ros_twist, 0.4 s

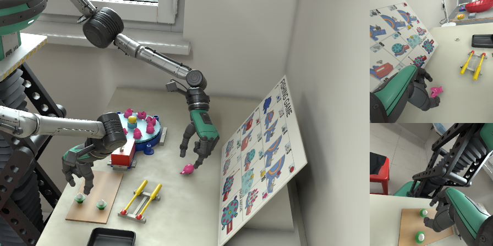R 253 -182 835, 1 1 -100, -89 46 0, 20, tips 15 23 124, 16 71 125, 6 43 74, -10 40 66, -21 39 60. L 504 5 827, -28 -27 -92, -70 71 0, 29, tips 15 -16 124, 15 -77 125, 7 -43 74, -10 -40 66, -22 -39 60. Base. Camera 597 -1025 1549, -9 86 -51, 99 14 5

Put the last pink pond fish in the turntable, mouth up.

right_twist: {linear: {x: 0.000, y: 0.000, z: 0.000}, angular: {x: 0.00, y: 0.00, z: 0.00}}
right_gripper: {position: 0.020}
right_thumb: {thumb_x: 0.000, thumb_y: 0.000, thumb_z: 0.000}
right_index: {index_x: 0.000, index_y: 0.000, index_z: 0.000}
right_middle: {middle_x: 0.000, middle_y: 0.000, middle_z: 0.000}
right_ring: {ring_x: 0.000, ring_y: 0.000, ring_z: 0.000}
right_little: {little_x: 0.000, little_y: 0.000, little_z: 0.000}
left_twist: {linear: {x: 0.002, y: -0.001, z: -0.003}, angular: {x: -0.03, y: 0.02, z: -0.01}}
left_gripper: {position: 0.029}
left_thumb: {thumb_x: 0.000, thumb_y: 0.000, thumb_z: 0.000}
left_index: {index_x: 0.000, index_y: 0.000, index_z: 0.000}
left_middle: {middle_x: 0.000, middle_y: 0.000, middle_z: 0.000}
left_ring: {ring_x: 0.000, ring_y: 0.000, ring_z: 0.000}
left_little: {little_x: 0.000, little_y: 0.000, little_z: 0.000}
cmd_vel: {linear: {x: 0.000, y: 0.000}, angular: {z: 0.000}}
